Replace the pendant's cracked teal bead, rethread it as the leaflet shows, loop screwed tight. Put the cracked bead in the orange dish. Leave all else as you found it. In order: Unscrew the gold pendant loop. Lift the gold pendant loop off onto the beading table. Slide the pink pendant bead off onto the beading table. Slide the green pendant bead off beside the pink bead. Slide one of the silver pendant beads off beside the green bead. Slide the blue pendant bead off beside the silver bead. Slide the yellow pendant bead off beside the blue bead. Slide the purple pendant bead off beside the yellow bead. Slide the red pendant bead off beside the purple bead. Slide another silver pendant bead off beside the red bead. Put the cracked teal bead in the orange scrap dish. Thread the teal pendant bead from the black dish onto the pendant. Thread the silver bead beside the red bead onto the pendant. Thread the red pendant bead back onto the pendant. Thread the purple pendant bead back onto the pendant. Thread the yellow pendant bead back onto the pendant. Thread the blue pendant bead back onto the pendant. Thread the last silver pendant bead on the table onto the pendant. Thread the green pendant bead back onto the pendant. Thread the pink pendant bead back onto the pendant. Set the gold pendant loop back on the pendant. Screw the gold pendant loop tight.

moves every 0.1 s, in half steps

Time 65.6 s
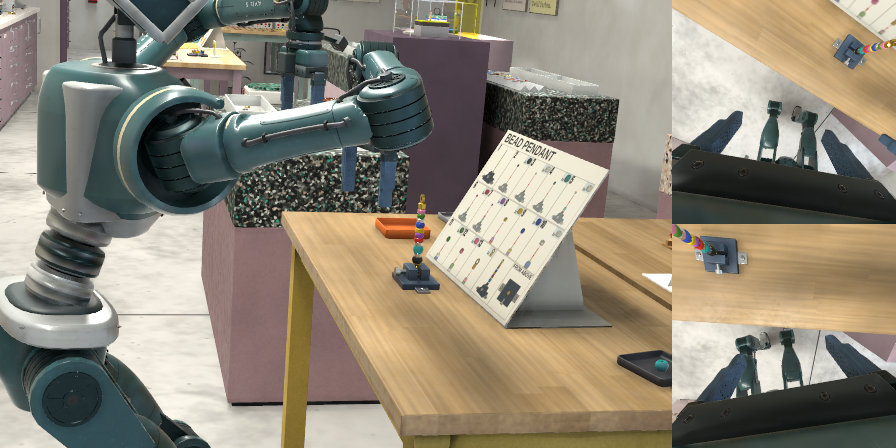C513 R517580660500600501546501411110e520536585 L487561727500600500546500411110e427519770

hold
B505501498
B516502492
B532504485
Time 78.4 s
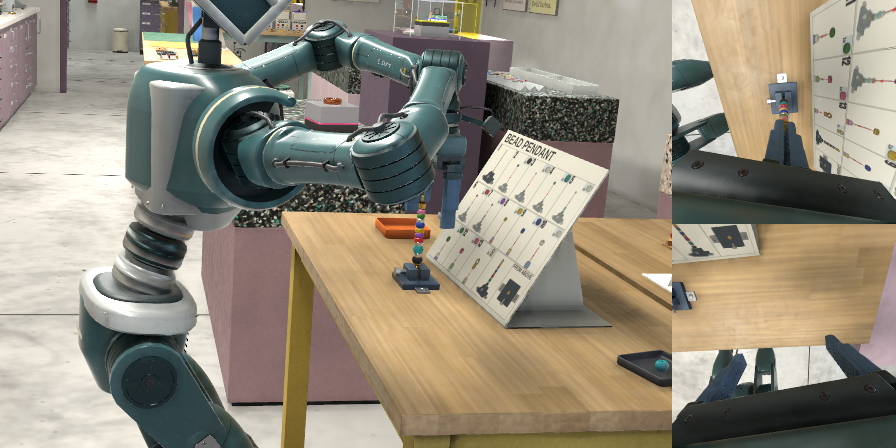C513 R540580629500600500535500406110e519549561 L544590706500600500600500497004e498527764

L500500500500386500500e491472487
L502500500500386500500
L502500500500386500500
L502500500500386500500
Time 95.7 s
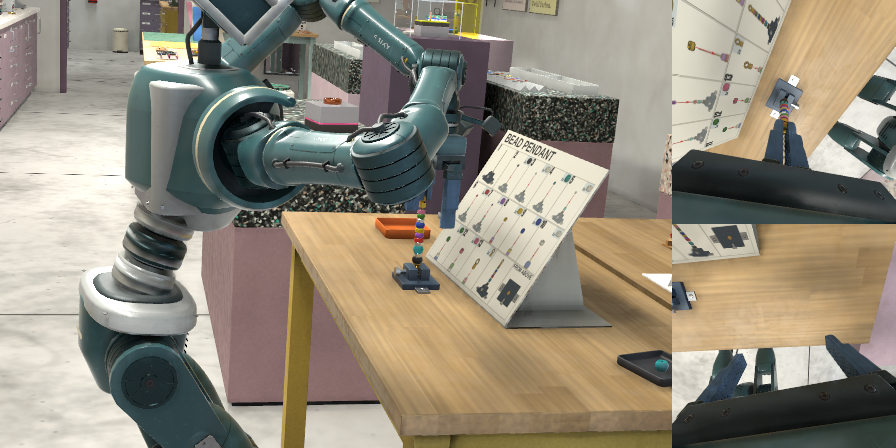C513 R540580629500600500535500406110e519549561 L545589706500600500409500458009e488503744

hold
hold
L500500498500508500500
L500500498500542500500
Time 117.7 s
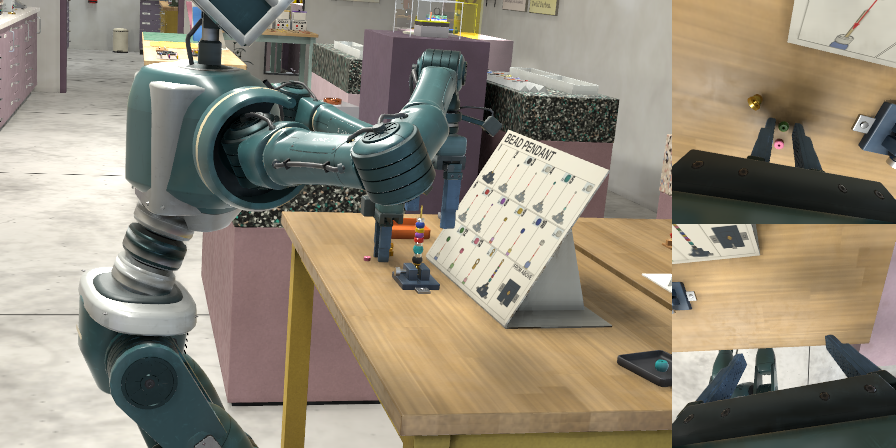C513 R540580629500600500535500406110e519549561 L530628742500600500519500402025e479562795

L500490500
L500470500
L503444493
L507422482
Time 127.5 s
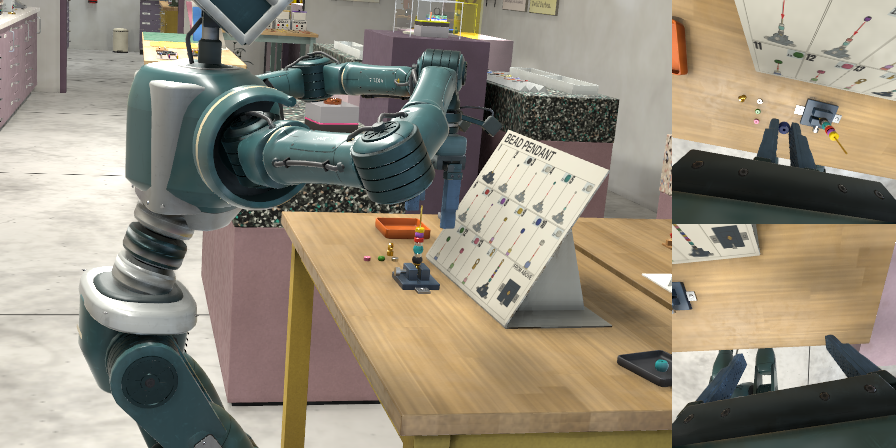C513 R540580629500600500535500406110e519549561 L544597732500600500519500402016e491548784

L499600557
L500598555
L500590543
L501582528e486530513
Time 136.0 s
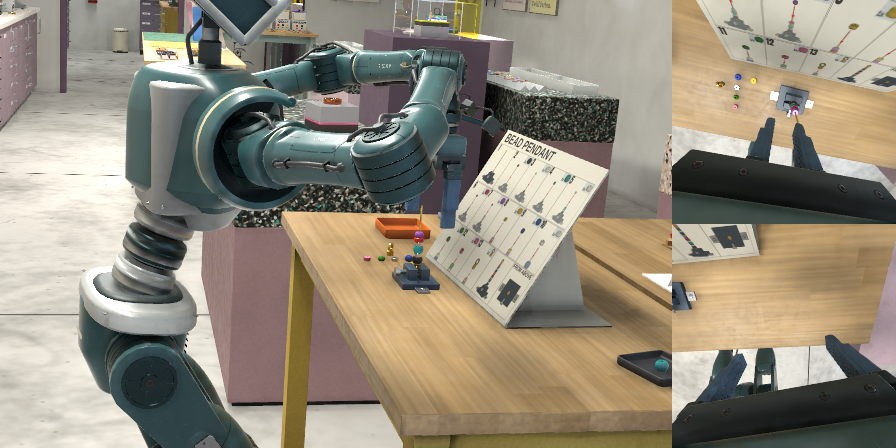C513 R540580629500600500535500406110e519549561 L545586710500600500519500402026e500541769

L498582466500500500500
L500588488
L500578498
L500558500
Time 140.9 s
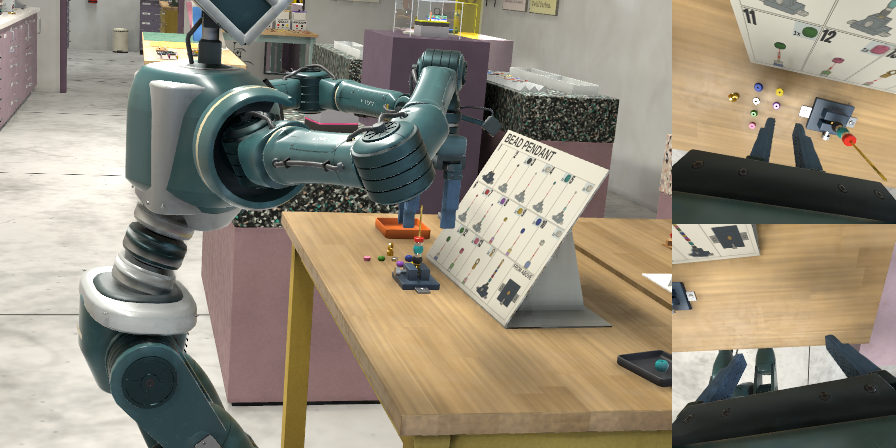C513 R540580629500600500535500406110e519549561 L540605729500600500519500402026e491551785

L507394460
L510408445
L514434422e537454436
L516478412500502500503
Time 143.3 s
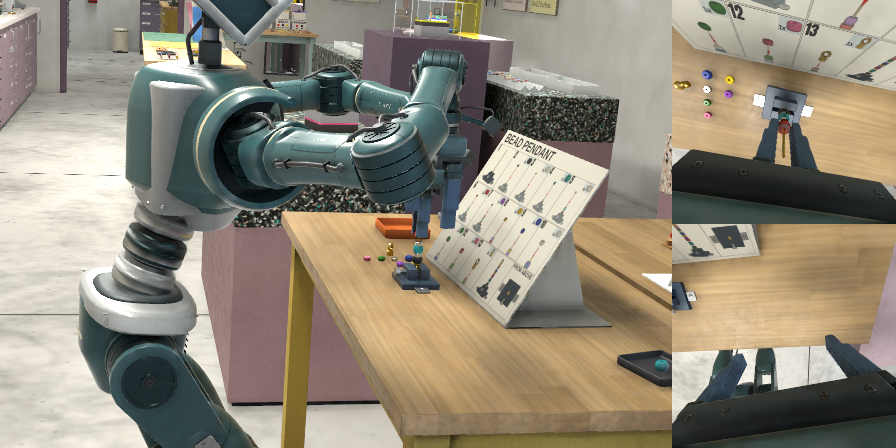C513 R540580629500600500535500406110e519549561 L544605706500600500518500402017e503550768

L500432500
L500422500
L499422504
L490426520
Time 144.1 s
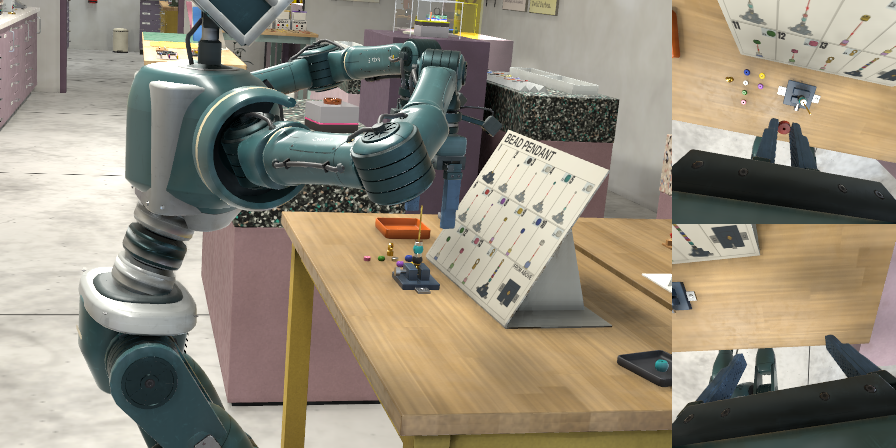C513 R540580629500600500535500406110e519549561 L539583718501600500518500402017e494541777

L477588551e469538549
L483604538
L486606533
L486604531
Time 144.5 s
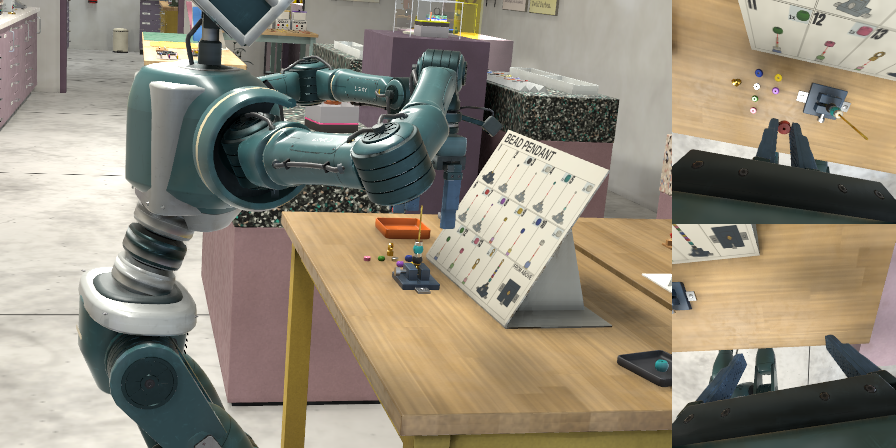C513 R540580629500600500535500406110e519549561 L535603727500600500518500402017e489550786

L487600527
L490588520
L494576513
L497560507
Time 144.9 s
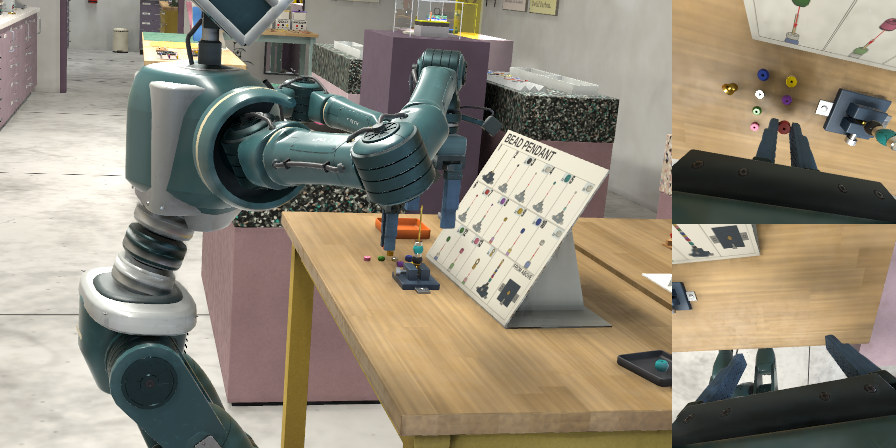C513 R540580629500600500535500406110e519549561 L532622731500600500518500402017e486560790

L500544502
L500526500
L500512500
L500504500
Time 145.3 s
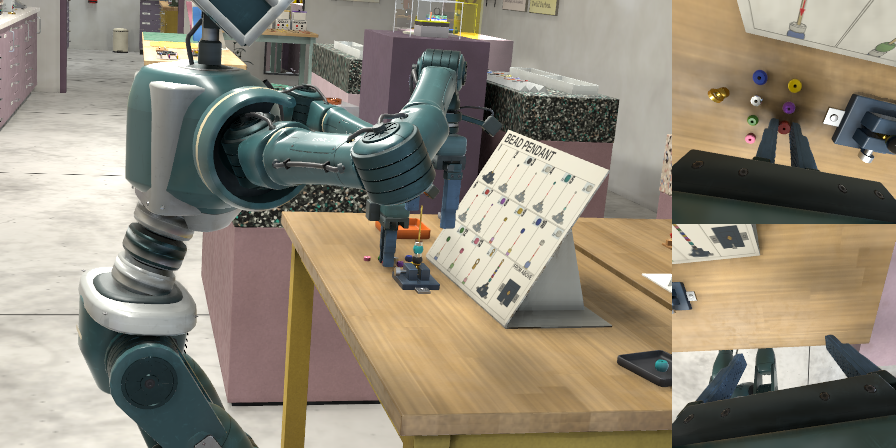C513 R540580629500600500535500406110e519549561 L532628732500600500518500402017e486563789

hold
hold
L500500500500500500511
hold
hold
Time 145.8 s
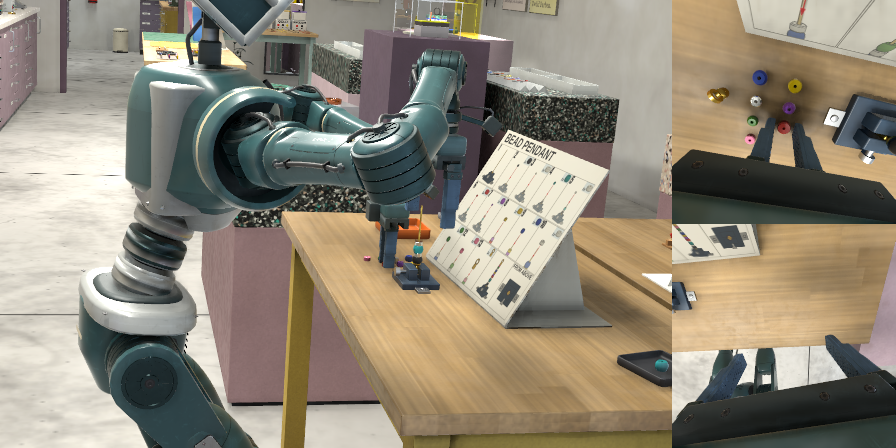C513 R540580629500600500535500406110e519549561 L532628732500600500518500402028e486563789

hold
L500488500
L500464498
L503434493
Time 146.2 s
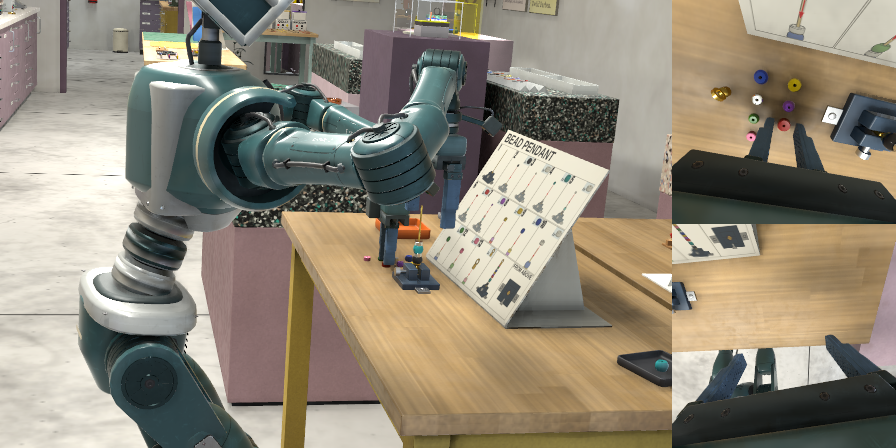C513 R540580629500600500535500406110e519549561 L532625732500600500518500402028e486562790

L508410486
L512396475e517444483
L514390469e523442473
L515390462e524440467
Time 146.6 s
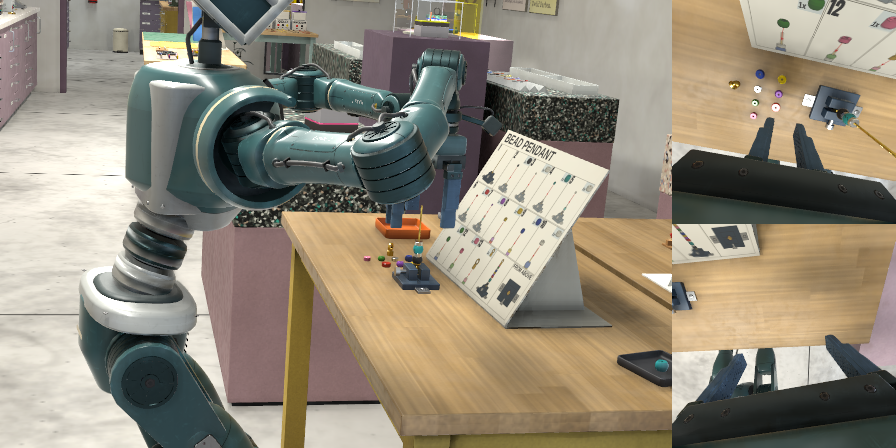C513 R540580629500600500535500406110e519549561 L534605727500600500518500402028e489551787

L517392462
L524406446500500500497
L533434427
L537478418
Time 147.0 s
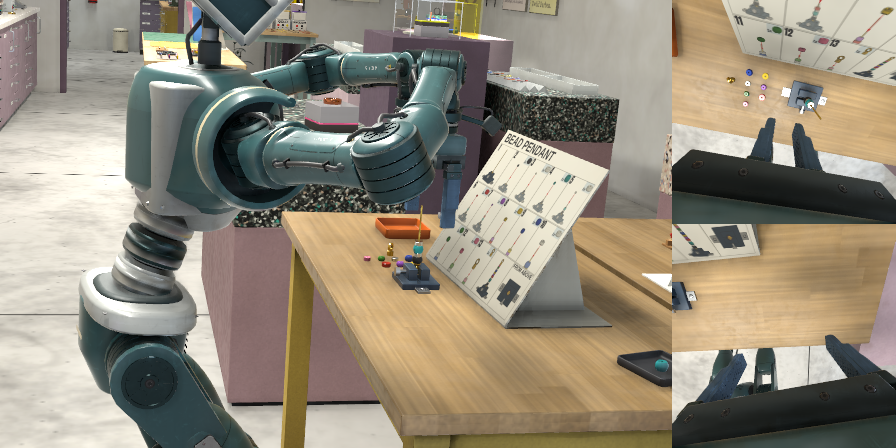C513 R540580630500600500535500406110e519549561 L540586716500600500518500402025e496541776

L533528429
L522564453
L510576480
L501578496
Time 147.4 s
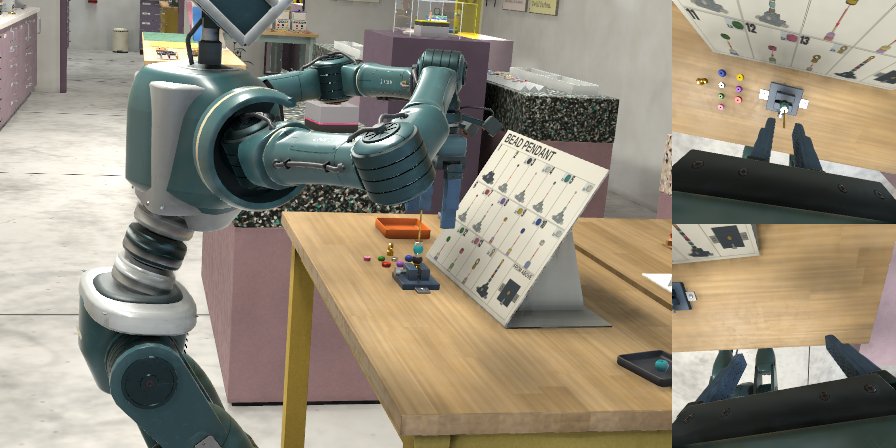C513 R540580629500600500535500406110e519549561 L545595705500600500518500402025e502545767

L500576500
L500562502
L500548502
L500530500
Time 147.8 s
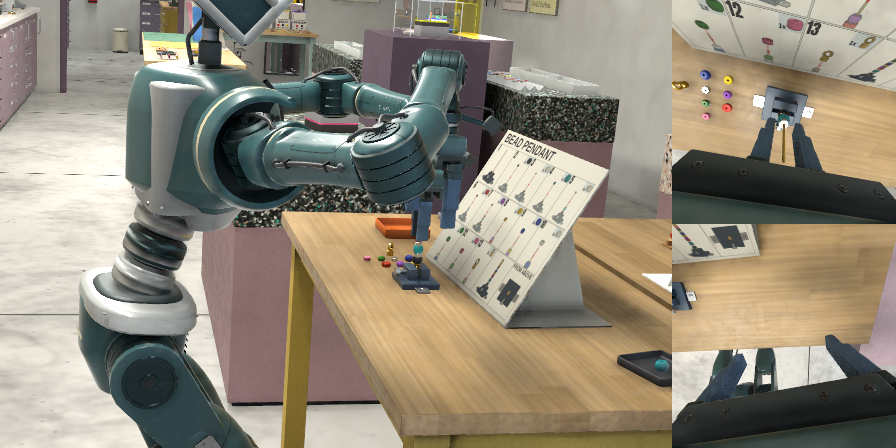C513 R540580629500600500535500406110e519549561 L544609706500600500518500402025e503552768

hold
hold
hold
L498500500500500500485
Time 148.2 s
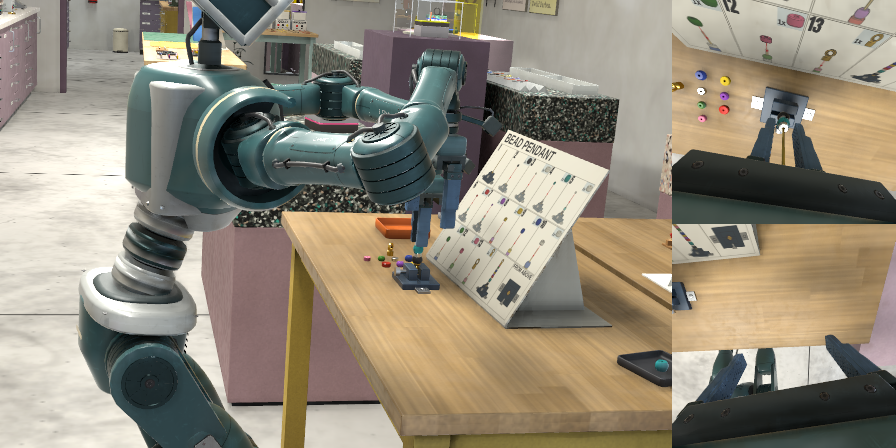C513 R540580629500600500535500406110e519549561 L545610705500600500518500402025e503553768

hold
L500500500
hold
L500500500500500500496
hold
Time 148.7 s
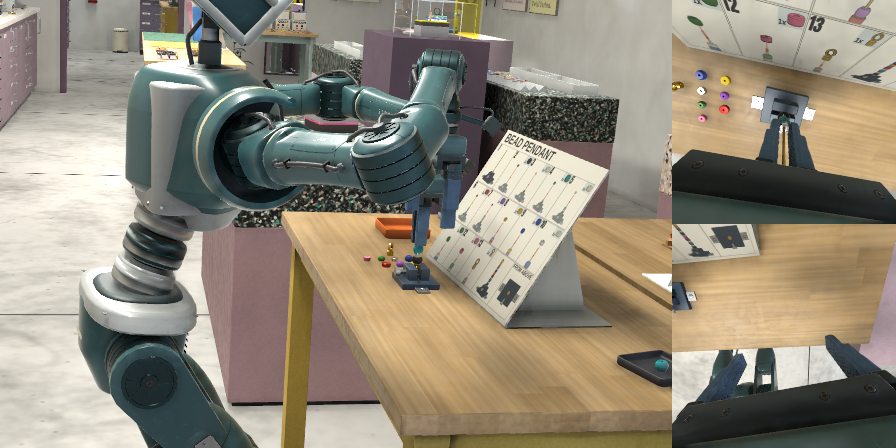C513 R540580629500600500535500406110e519549561 L544610706500600500518500402013e503553768

L500500500500500500496
hold
hold
L500480500
L500460500
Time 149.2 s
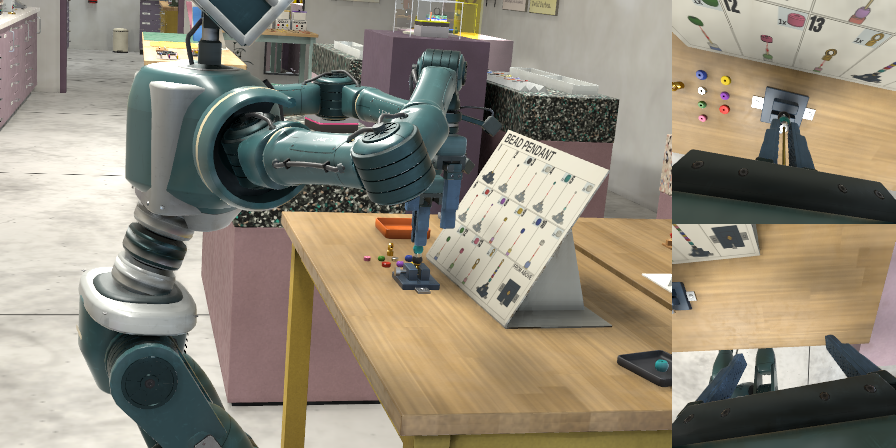C513 R540580629500600500535500406110e519549561 L544609706500600500518500402013e503553768

L500436500
L500424500
L500416500
L498418502e493452495
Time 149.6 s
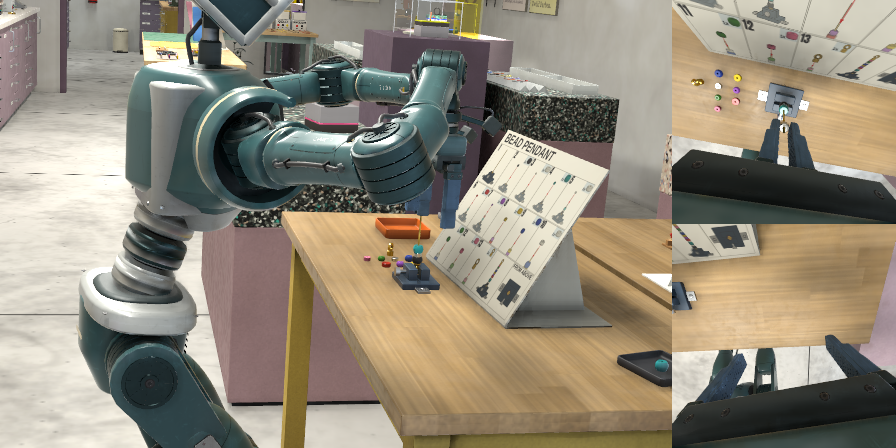C513 R540580629500600500535500406110e519549561 L544594706501600500518500402013e502545767

L487422519
L471432538
L454472560
L446514571
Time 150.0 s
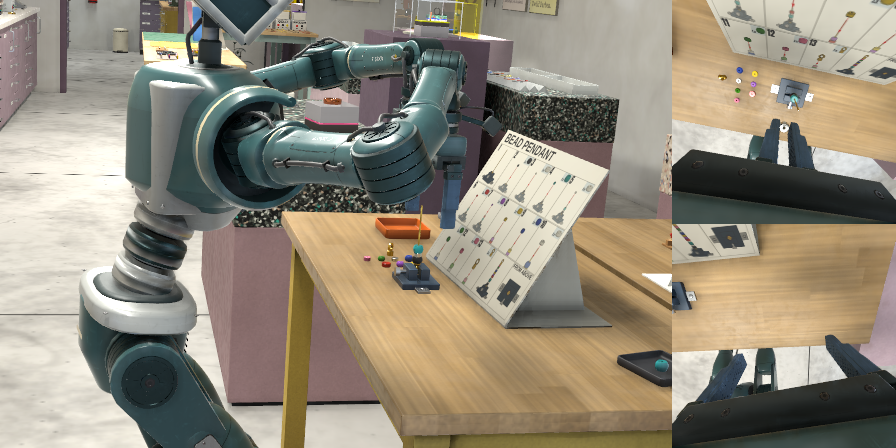C513 R540580629500600500535500406110e519549561 L539581713501600500518500402013e497539774

L451560564
L463588550
L473602538
L476604533
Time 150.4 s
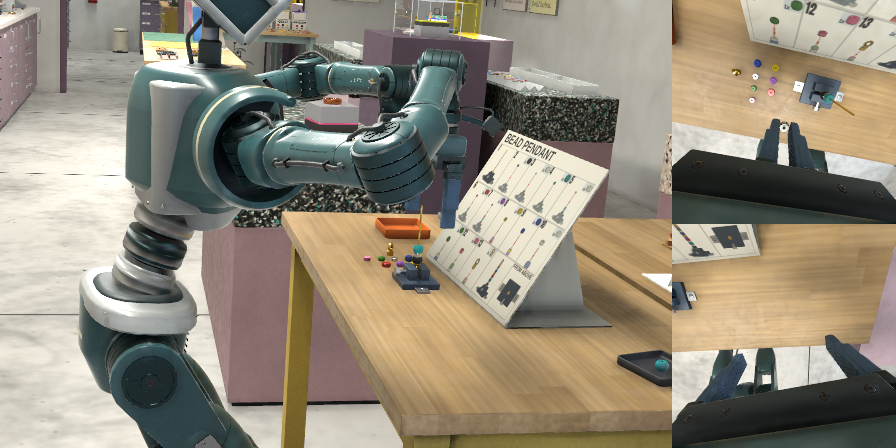C513 R540580629500600500535500406110e519549561 L530597724500600500518500402013e489548786

L475602531
L477602529e476544525
L484590521
L490576514
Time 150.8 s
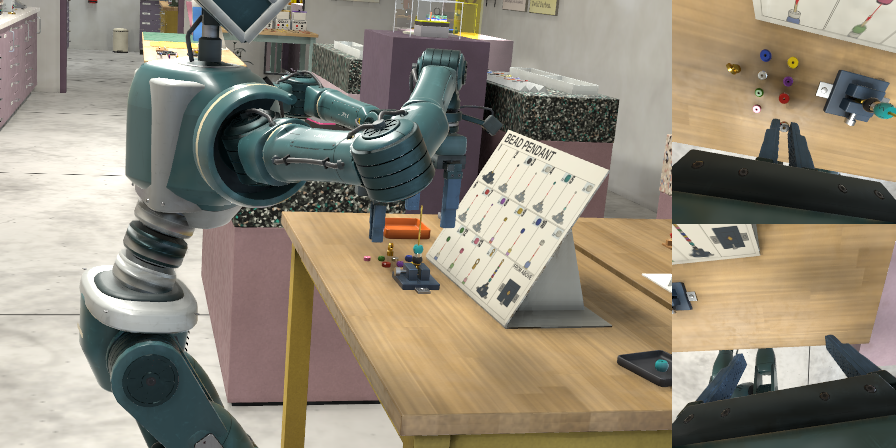C513 R540580630500600500535500406110e519548561 L526618729500600500518500402013e484557791

L495560507
L498544502
L500526500
L500514500
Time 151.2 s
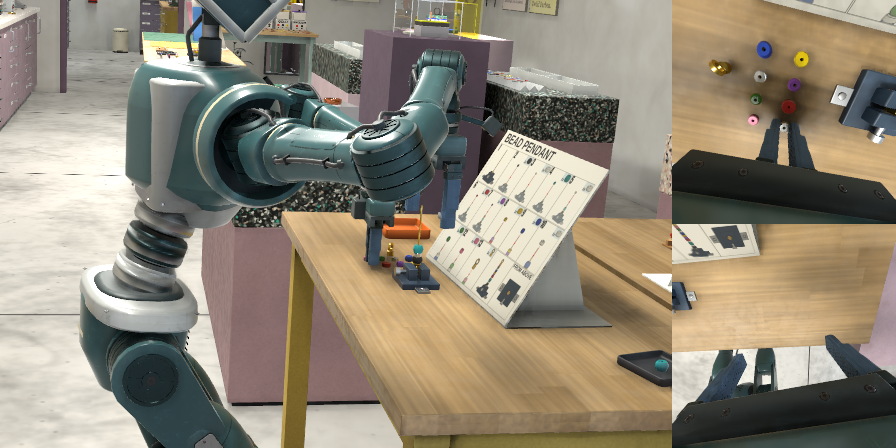C513 R540580629500600500535500406110e519548561 L525628730500600500518500402013e483563791

hold
hold
L500500500
hold
L500500500500500500511
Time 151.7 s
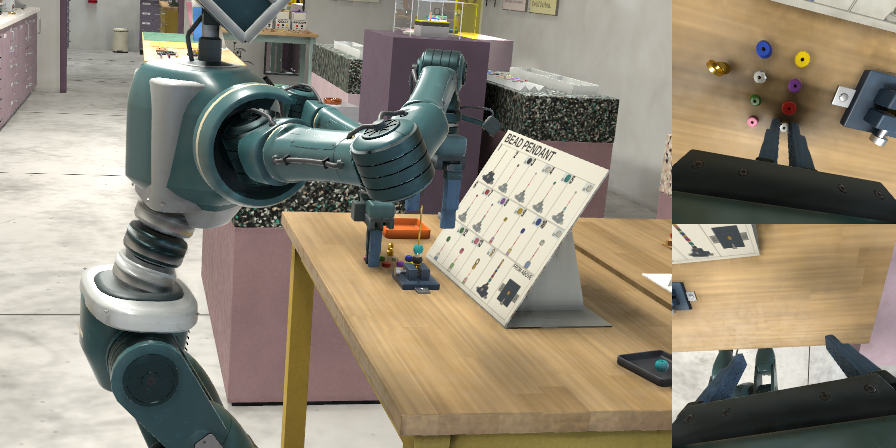C513 R540580629500600500535500406110e519548561 L525628730500600500518500402014e483563791

hold
hold
hold
L500496500
L500476500
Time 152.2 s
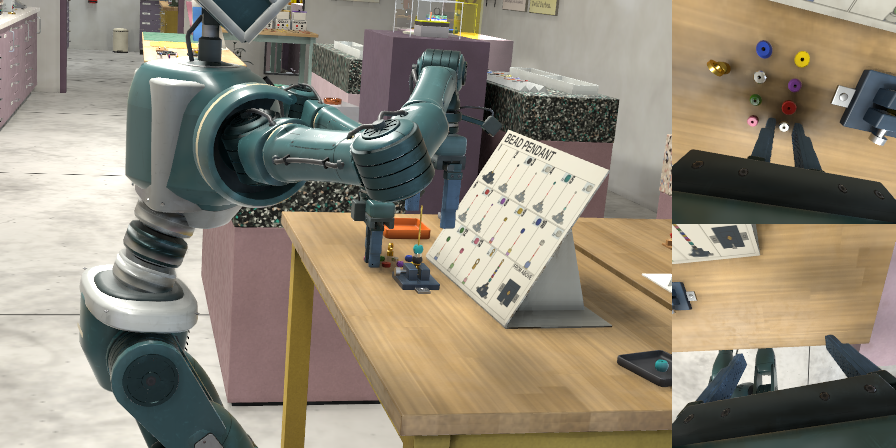C513 R540580629500600500535500406110e519548561 L525628730500600500518500402024e483563791

L502450498
L508420488
L514402479
L523392469
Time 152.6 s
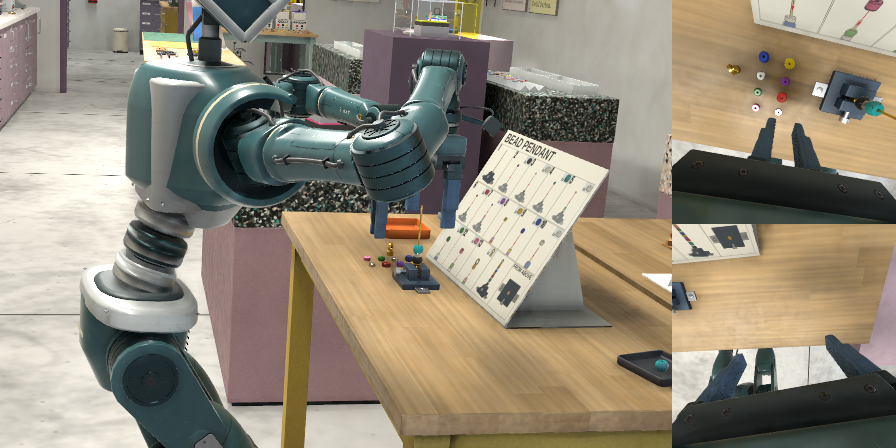C513 R540580629500600500535500406110e519548561 L527610728501600500518500402024e485556790

L528390464
L529392462
L533398457500500502503
L544422441e543452437
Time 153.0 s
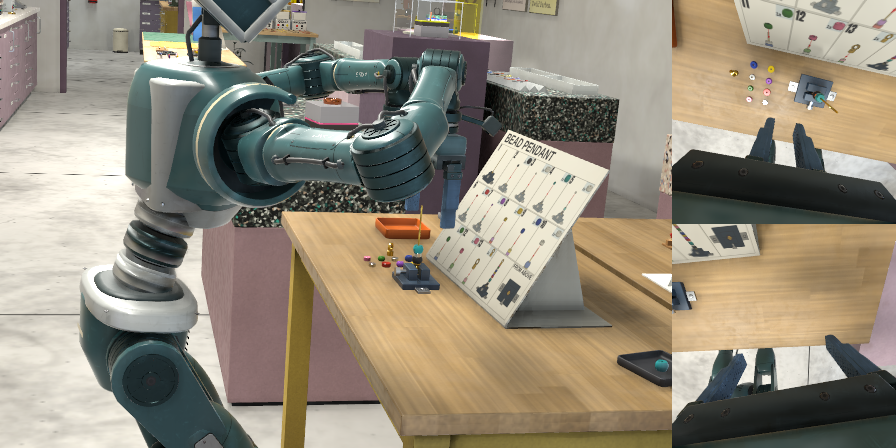C513 R540580629500600500535500406110e519548561 L534589719500600500518500402027e492545782

L555454426500500500500
L554504431
L542548445
L523578471
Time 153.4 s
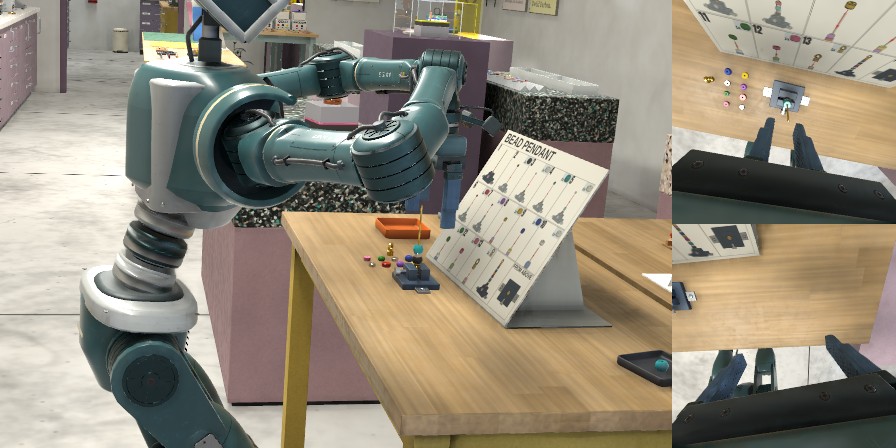C513 R540580629500600500535500406110e519548561 L544591706499600500518500402027e501543768

L508586490500500498503
L502588500
L500584500
L500566500
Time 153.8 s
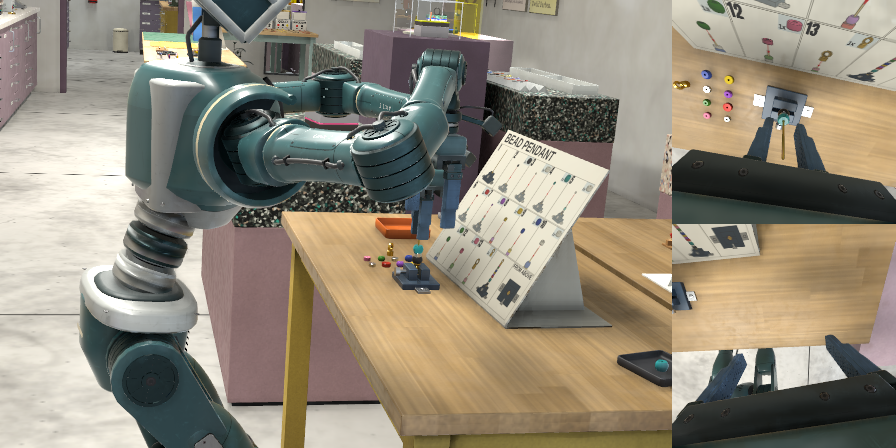C513 R540580629500600500535500406110e519548561 L544609705500600500518500402030e503552767

L500548500
L500524500
L500508500
hold
L500500500500500500485
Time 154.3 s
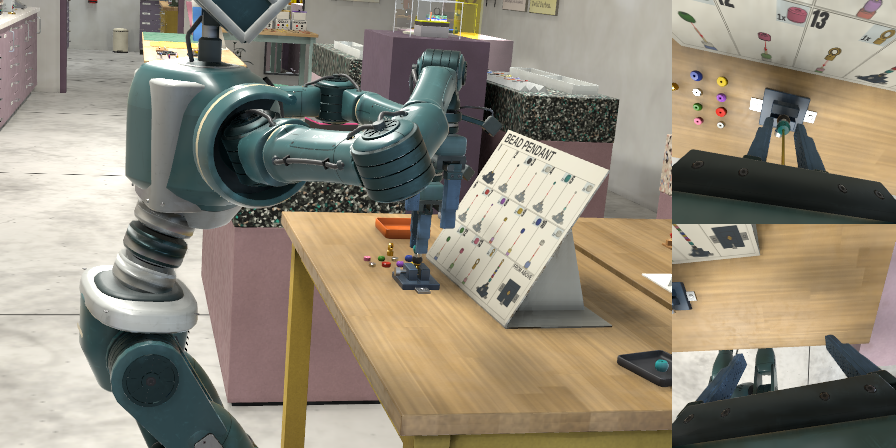C513 R540580629500600500535500406110e519548561 L545613706500600500518500402030e503555768

hold
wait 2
L500500500500500500495
hold
hold
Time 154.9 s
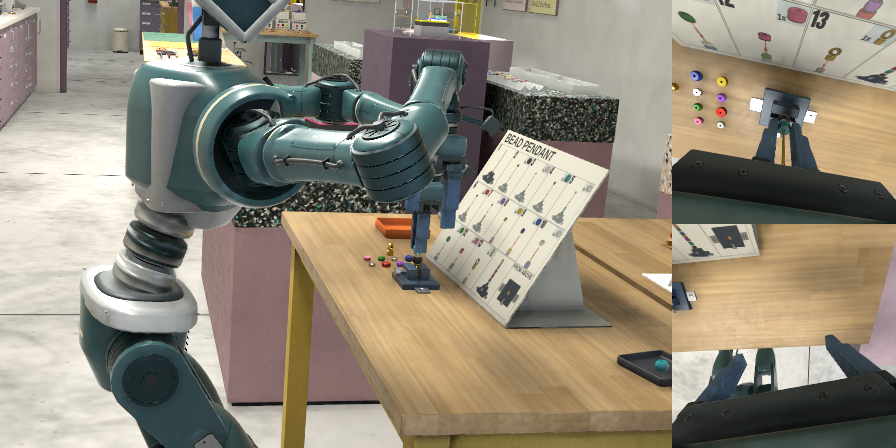C513 R540580629500600500535500406110e519548561 L545613706500600500518500402018e503555768

L500476500
L500452500
L500426500
L500412500
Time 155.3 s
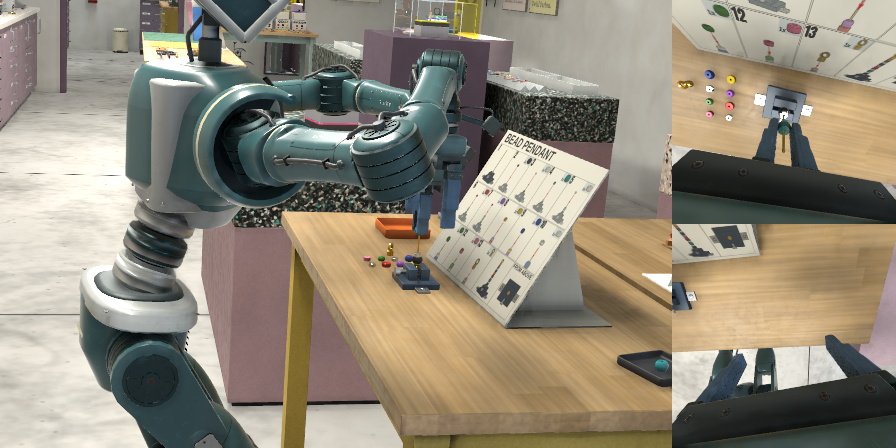C513 R540580629500600500535500406110e519548561 L545602706500600500518500402018e503551768

L500404500500498500500
L499410504500494500500
L499422527500494500500
L500446555500494502500
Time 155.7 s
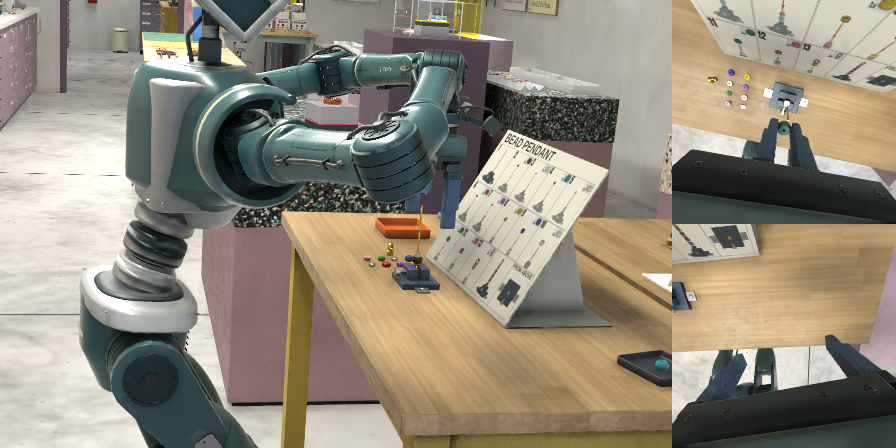C513 R540580629500600500535500406110e519548561 L544584709501600500522500402018e501542768

L502484583498494502500e467492551
L503518599500494500500
L502536607500494500500
L502538607500494500500
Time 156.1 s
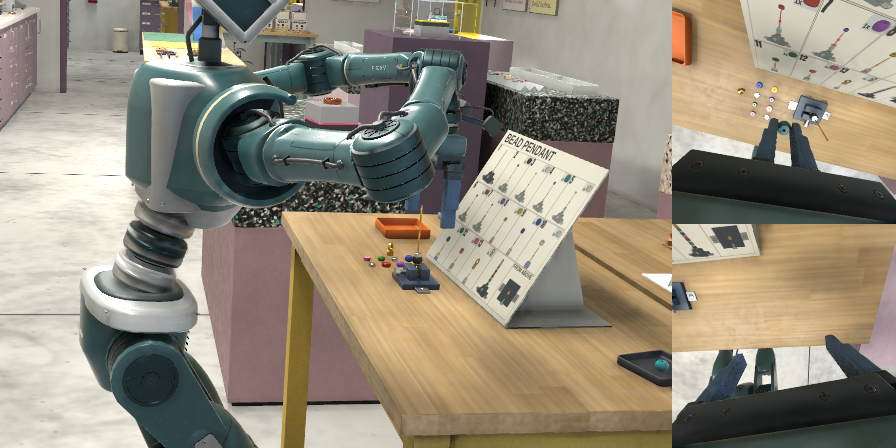C513 R540580629500600500535500406110e519548561 L545588730500600499526499403018e493543780

L502536606500492500500
L502536607502492500500
L502536607502494500500
L502536609500494500500
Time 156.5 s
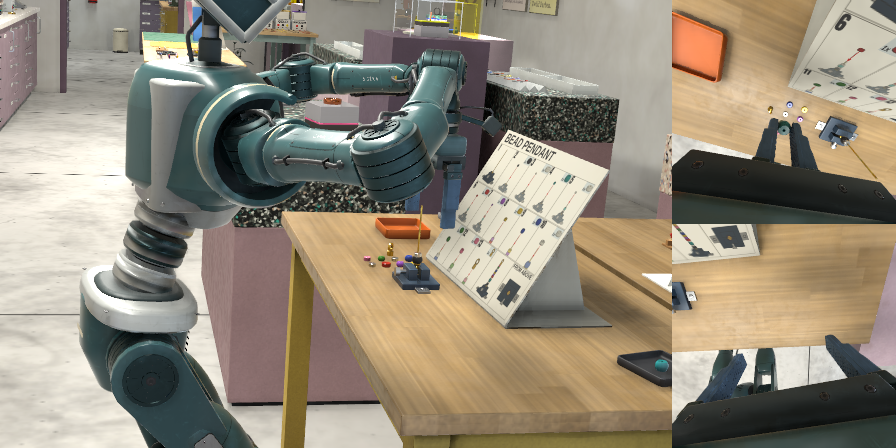C513 R540580629500600500535500406110e519548561 L545595752500600500531500405018e483548791

L502536607500494500500
L502536607500494500500
L502536607502494500500
L502536607502494500500e467512520
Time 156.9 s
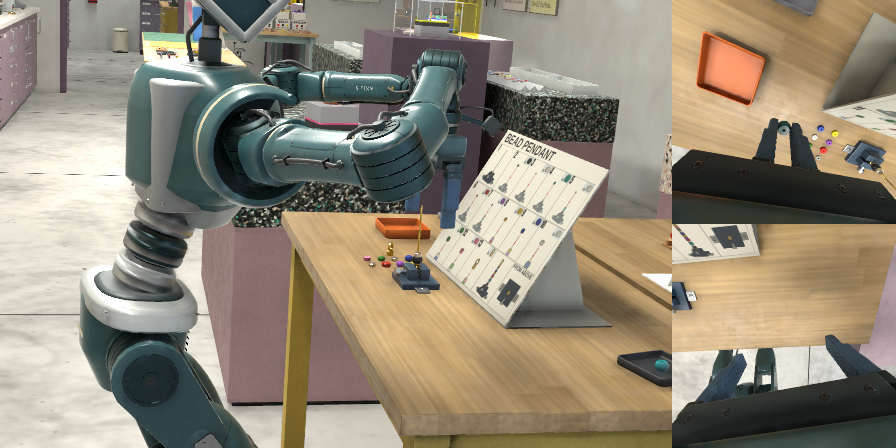C513 R540580629500600500535500406110e519548561 L545603774500600500535500406018e475553797

L502536606500494500500e474506515
L502538607500492500500e478512512
L503542599502492498500
L502548583502494498500
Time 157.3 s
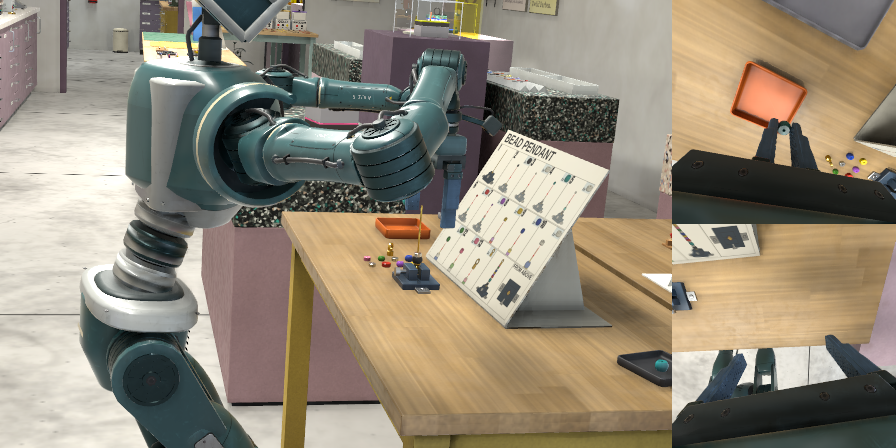C513 R540580629500600500535500406110e519548561 L545611796500600500539500408018e471555800

L500550553502494500500
L501544524500494500500
L501526506
hold
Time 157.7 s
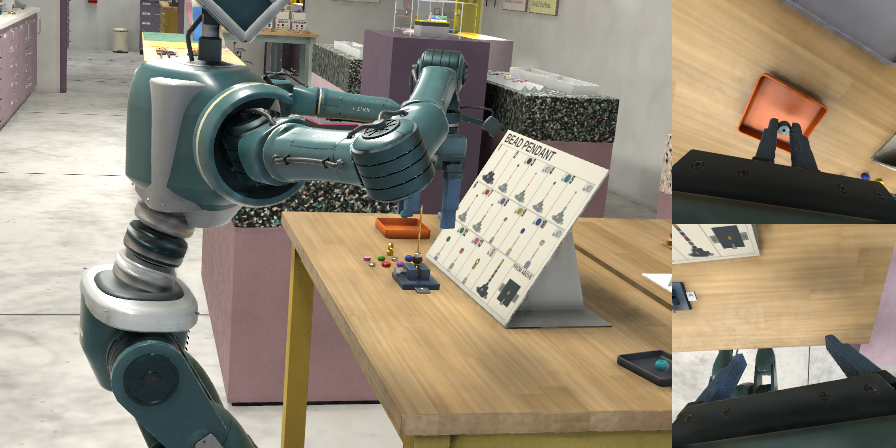C513 R540580629500600500535500406110e519548561 L545619801500600500542499409018e470559800

hold
L500500498
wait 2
L500514500
L500530500
